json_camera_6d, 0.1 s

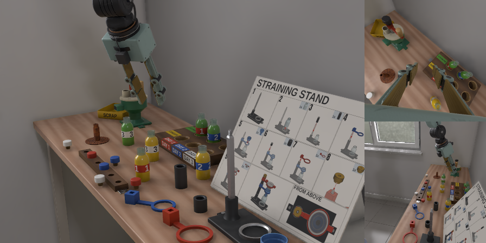R -98 -78 1687, 26 72 64, 89 9 -45, 55. Base. Camera 554, -5 -96 -28
{"arm": {"position": [-0.098, -0.078, 1.687], "rotation": [0.385, -0.685, 0.618, 0.886, 0.088, -0.454], "gripper": 0.055}, "base": [0.000, 0.000, 0.000]}

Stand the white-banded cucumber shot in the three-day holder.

{"arm": {"position": [-0.145, -0.072, 1.693], "rotation": [0.350, -0.683, 0.642, 0.907, 0.076, -0.413], "gripper": 0.055}, "base": [0.000, 0.000, 0.000]}
